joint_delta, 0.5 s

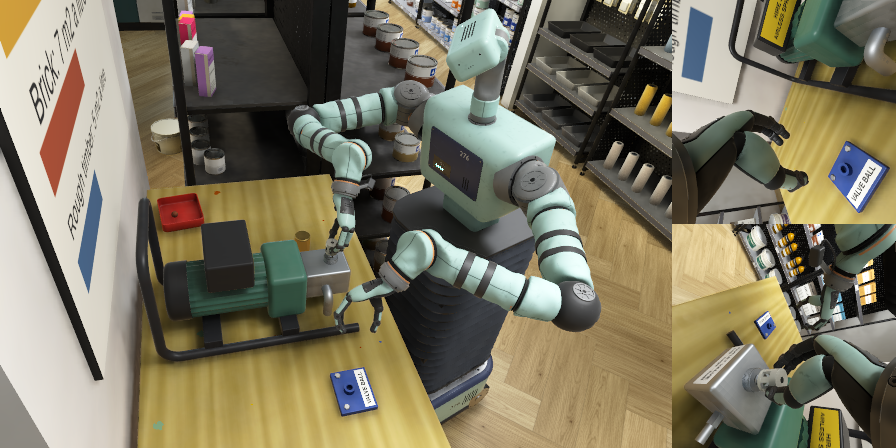R joints 82 39 -58 114 80 -85 38, 479 28 193, 34 -12 -93, 33 94 0, 23, tips 12 21 104, 20 55 106, 6 57 105. L joints 62 70 -48 117 70 -83 54, 554 247 173, 24 30 -93, -88 46 -8, 49, tips 12 -8 104, 20 -70 105, 5 -70 105. Torso joints 223. Base. Camera 982 738 963, -45 -63 -63, -85 53 7

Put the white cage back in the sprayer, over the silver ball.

R481497495498480515492485t500502500i500499500m500499500 Lt500499500i500500500m500500500 B500500500
